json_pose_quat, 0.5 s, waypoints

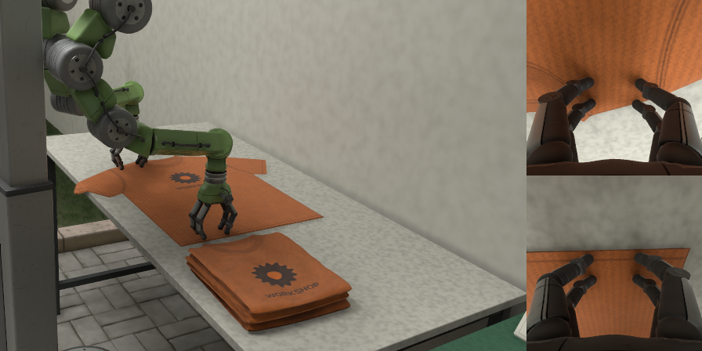R 356 -223 18, 0 0 -100, -99 11 0, 57, tips 18 -37 146, 18 36 147, -18 36 147, -18 -37 147. L 421 378 18, 0 0 -100, -99 11 0, 58, tips 18 37 147, 18 -37 147, -18 -37 147, -18 37 147. Base. Camera -613 -1524 775, 62 71 -34, 77 -64 8
{"right": {"position": [0.356, -0.223, 0.018], "rotation": [0.001, 0.668, -0.744, 0.000], "gripper": 0.057, "thumb": [0.018, -0.037, 0.146], "index": [0.018, 0.036, 0.147], "middle": [-0.018, 0.036, 0.147], "ring": [-0.018, -0.037, 0.147]}, "left": {"position": [0.421, 0.378, 0.018], "rotation": [0.002, -0.669, 0.744, 0.000], "gripper": 0.058, "thumb": [0.018, 0.037, 0.147], "index": [0.018, -0.037, 0.147], "middle": [-0.018, -0.037, 0.147], "ring": [-0.018, 0.037, 0.147]}, "base": [0.000, 0.000, 0.000]}

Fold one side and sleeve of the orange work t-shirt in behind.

{"right": {"position": [0.356, -0.223, 0.014], "ring": [-0.018, -0.036, 0.147]}, "left": {"position": [0.421, 0.377, 0.014]}}
